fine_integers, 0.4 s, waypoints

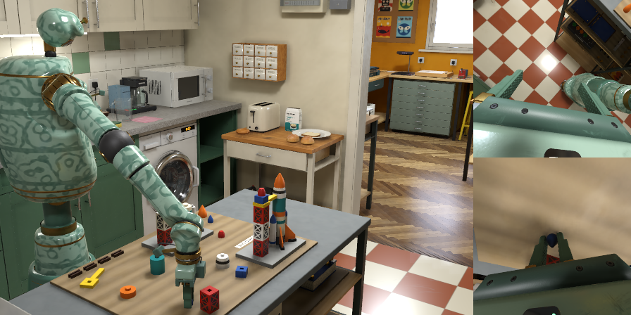R 250 -696 21, 0 1 -100, 51 86 1, 21. L 264 443 271, 43 -25 -87, -51 -86 0, 110. Base. Camera -153 -1830 759, 42 87 -27, 90 -43 0
24989,-69616,2115,-8270,-30250,-107,2073,26419,44274,27075,28120,-7639,7527,11000,0,0,0

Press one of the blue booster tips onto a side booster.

28114,-58280,10856,-4806,-30939,-23,25,26430,44281,27071,28118,-7638,7521,11000,-4,-19,4
